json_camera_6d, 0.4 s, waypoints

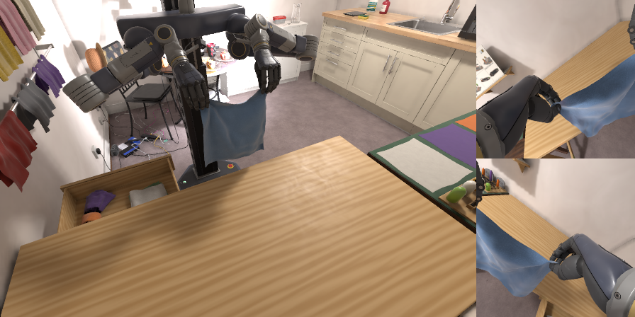R -116 -182 745, 23 83 51, 48 36 -80, 0, tips 16 43 123, 21 57 125, 4 56 125, -12 52 122, -28 53 109. L 90 -250 809, 3 90 44, -30 -41 86, 0, tips 15 -43 122, 20 -56 124, 4 -58 124, -13 -54 122, -28 -56 109. Base. Camera 1449, -3 -74 -67
{"right": {"position": [-0.116, -0.182, 0.745], "rotation": [0.844, -0.434, 0.314, 0.483, 0.360, -0.798], "gripper": 0.000, "thumb": [0.016, 0.043, 0.123], "index": [0.021, 0.057, 0.125], "middle": [0.004, 0.056, 0.125], "ring": [-0.012, 0.052, 0.122], "little": [-0.028, 0.053, 0.109]}, "left": {"position": [0.090, -0.250, 0.809], "rotation": [-0.954, 0.154, -0.258, -0.299, -0.415, 0.859], "gripper": 0.000, "thumb": [0.015, -0.043, 0.122], "index": [0.020, -0.056, 0.124], "middle": [0.004, -0.058, 0.124], "ring": [-0.013, -0.054, 0.122], "little": [-0.028, -0.056, 0.109]}, "base": [0.000, 0.000, 0.000]}

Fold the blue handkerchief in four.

{"right": {"position": [-0.116, -0.182, 0.745], "rotation": [0.844, -0.434, 0.314, 0.483, 0.360, -0.798], "gripper": 0.000, "thumb": [0.016, 0.049, 0.121], "index": [0.021, 0.052, 0.124], "middle": [0.004, 0.055, 0.124], "ring": [-0.012, 0.052, 0.122], "little": [-0.028, 0.053, 0.109]}, "left": {"position": [0.090, -0.250, 0.809], "rotation": [-0.954, 0.154, -0.258, -0.299, -0.415, 0.859], "gripper": 0.000, "thumb": [0.016, -0.046, 0.121], "index": [0.020, -0.053, 0.123], "middle": [0.004, -0.058, 0.124], "ring": [-0.013, -0.054, 0.122], "little": [-0.027, -0.056, 0.109]}, "base": [0.000, 0.000, 0.000]}
